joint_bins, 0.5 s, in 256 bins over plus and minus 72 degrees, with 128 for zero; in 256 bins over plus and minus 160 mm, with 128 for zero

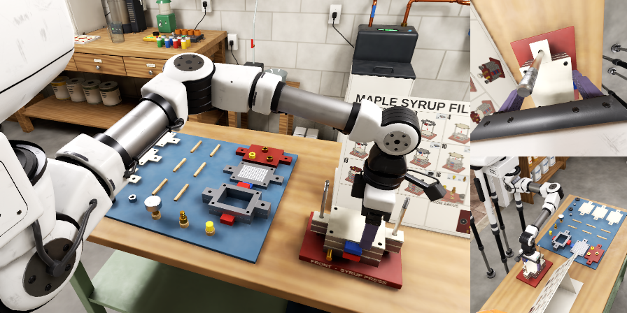R joints 0 102 99 92 79 81 0, 631 -391 85, 1 0 -100, -100 0 -1, 89. Torso joints 653. Base. Camera 130 -317 567, 76 32 -57, 37 -93 -3

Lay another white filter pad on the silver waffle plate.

128 128 128 128 128 128 128 232 128 128 128 128
